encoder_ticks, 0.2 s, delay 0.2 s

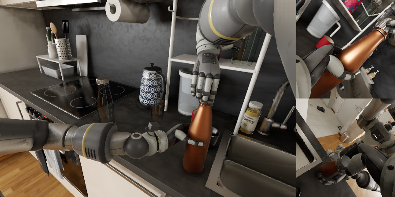R joints 129 -9 -145 46 -18 115 13, 567 -22 266, 0 0 -100, -94 -34 0, 29, tips 14 18 105, 17 60 106, 3 59 106, -11 50 102, -23 52 92. L joints 50 40 -69 113 145 27 -4, 567 -32 134, 24 -97 0, -97 -24 -1, 57, tips 14 -5 104, 18 -75 105, 4 -74 106, -10 -76 102, -22 -79 90. Torso joints 265. Camera 163 -94 433, 76 50 -43, 56 -83 3
3514,1948,400,2570,1838,3361,2195,29,14,18,105,17,60,106,3,59,106,-11,50,102,-23,52,92,2615,2498,1261,3331,3699,2353,2004,57,14,-5,104,18,-75,105,4,-74,106,-10,-76,102,-22,-79,90,265

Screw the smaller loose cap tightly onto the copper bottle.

3478,2145,604,2688,1867,3163,2786,14,18,52,91,17,37,98,4,46,101,-10,51,102,-23,52,92,2607,2497,1263,3328,3695,2352,2009,42,9,-41,96,17,-57,104,4,-65,104,-10,-71,102,-23,-75,92,266
